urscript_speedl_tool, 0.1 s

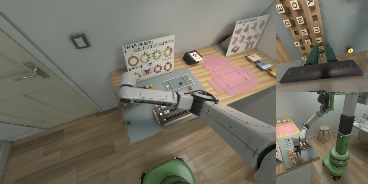R -46 587 256, 1 100 -1, 34 -1 -94, 28. Base. Head -20 61. Camera 670, 0 87 49, 100 0 0

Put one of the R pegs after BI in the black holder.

speedl(in_tool([-0.003, -0.012, 0.081, 0.00, 0.00, 0.00]), a=5)
rq_move(179)
set_base([0.000, 0.000, 0.00])
set_head([0.00, 0.00])
